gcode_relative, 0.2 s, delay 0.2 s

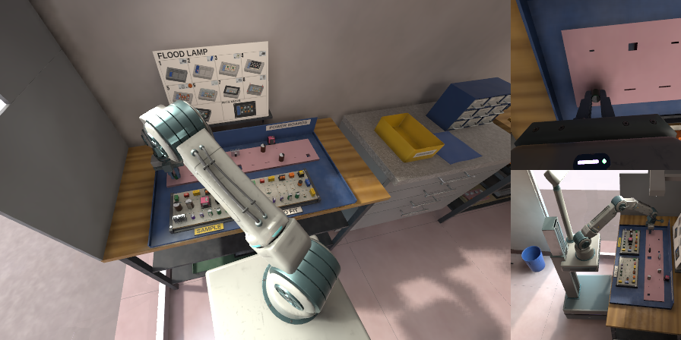R 604 290 841, -1 0 -100, -9 -100 0, 14. Base. Head -18 51. Camera -4 127 1531, 60 -19 -78, -31 -95 0

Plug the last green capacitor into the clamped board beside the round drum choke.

G91 G1 X-4.7 Y-8.3 Z22.2 A0.0 B0.0 C-1.3 S0.5
